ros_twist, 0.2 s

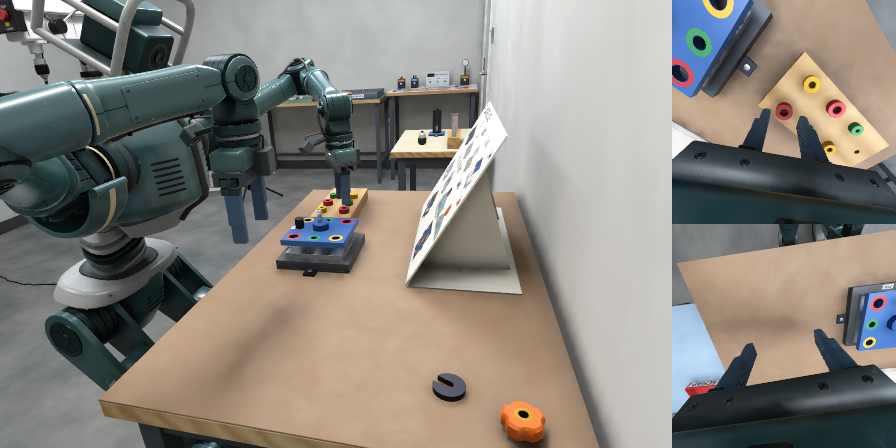R 359 -193 165, -1 0 -100, -10 99 0, 81. L 394 210 73, 1 0 -100, -50 87 -1, 38. Base. Camera 658 -741 395, -27 89 -37, 96 26 -7

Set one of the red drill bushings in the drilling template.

right_twist: {linear: {x: 0.000, y: 0.000, z: 0.000}, angular: {x: 0.00, y: 0.00, z: 0.00}}
right_gripper: {position: 0.081}
left_twist: {linear: {x: 0.001, y: 0.000, z: -0.002}, angular: {x: -0.01, y: 0.02, z: 0.00}}
left_gripper: {position: 0.038}
cmd_vel: {linear: {x: 0.000, y: 0.000}, angular: {z: 0.00}}
